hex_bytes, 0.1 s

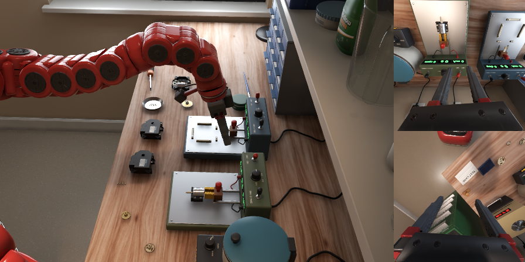R -182 591 170, 0 100 0, 74 0 68, 80. L 79 669 764, 26 97 2, -6 0 100, 35. Camera 879, 0 65 76, 100 0 0

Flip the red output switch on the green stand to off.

7FE8058018008007FF00080C7FA80E7FF7ED7DF8FD
